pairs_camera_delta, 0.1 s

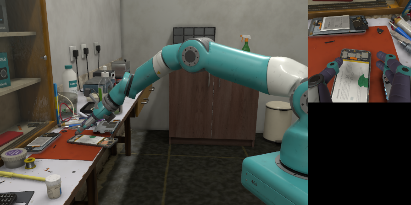R -243 87 985, -73 62 28, 14 -27 95, 59, tips 0 -37 122, 10 36 123, -10 36 123. Camera 369, -1 -97 -25

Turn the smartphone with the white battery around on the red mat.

position x=-9 y=+2 z=+5 rotation rx=-1.5 ry=-4.2 rz=+3.4 grip=+1 thumb thumb_x=+0 thumb_y=+0 thumb_z=+0 index index_x=+0 index_y=+1 index_z=+0 middle middle_x=+0 middle_y=+0 middle_z=+0
